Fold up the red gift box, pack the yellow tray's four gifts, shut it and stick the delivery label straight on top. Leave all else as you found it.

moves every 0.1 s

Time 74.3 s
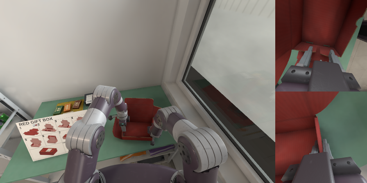C543 R530709363507584553600494496014e530593314 L471695360500600495500495400057e464578330

hold
R501507497
R501509497 L499506498
R501512497 L499505502502501500500
R501514497499501498509 L499503506505502500500
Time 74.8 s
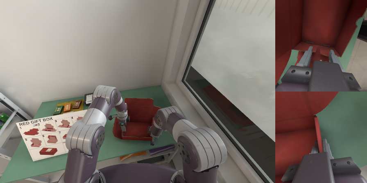C543 R530709363507584554600494496015e530594315 L471695360500600497500497400057e464578331

R501515497 L500499507504502499500
R501516497 L500495506
R501516498 L498493503
R501516498 L497491501
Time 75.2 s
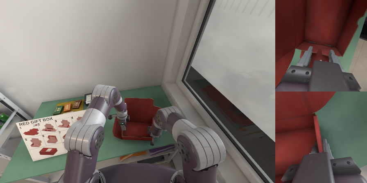C543 R530710363507585552600495495015e530594315 L471693362500600500498500400057e464576329

L498494500
hold
hold
hold
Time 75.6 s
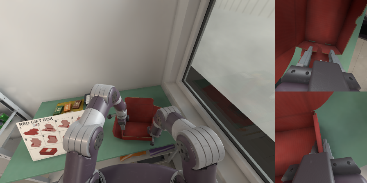C543 R530711362508586551600494495016e530595316 L471692362500600500498500400057e463575329

hold
hold
hold
L500501502
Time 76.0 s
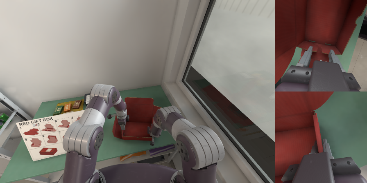C543 R530711362508586550600494496016e530595316 L471692362500600500498500400057e463575329

hold
L499500502
hold
hold
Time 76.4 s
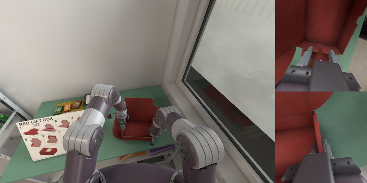C543 R530711362508586550600494496016e530595316 L471692362500600500498500400057e463575329

hold
R501512500
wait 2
R501513500504500498490
hold
